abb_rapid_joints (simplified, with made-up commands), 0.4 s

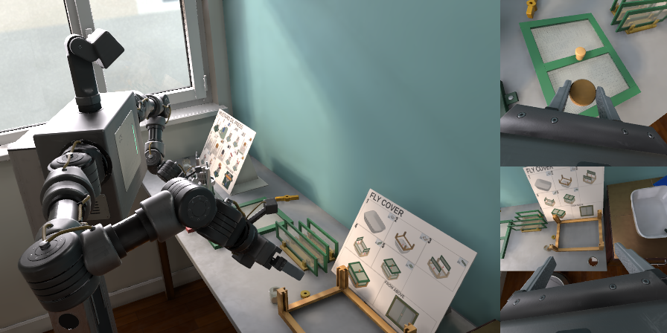R joints 89 80 -76 116 -60 4 -86, 524 -414 383, 55 38 -74, 57 -82 0, 110. L joints 20 78 -110 128 53 -29 -131, 294 403 83, 70 -13 -71, -17 -99 1, 46. Torso joints 854. Base. Camera 498 -1289 1002, -2 91 -41, 100 -1 -7
T_ROB_R: MoveAbsJ [88.9,80.3,-75.8,116.0,-59.9,4.0,-85.8], v10, fine, tool0;
T_ROB_R: g_MoveTo 110.0;
T_ROB_L: MoveAbsJ [20.4,78.0,-110.0,127.8,52.8,-29.4,-131.0], v10, fine, tool0;
T_ROB_L: g_MoveTo 46.0;
Set_torso [854.1];
Set_base [0.0,0.0,0.0];

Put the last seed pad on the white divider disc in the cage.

T_ROB_L: MoveAbsJ [14.5,89.2,-111.7,128.6,59.5,-23.0,-122.6], v300, fine, tool0;
T_ROB_L: g_MoveTo 42.1;
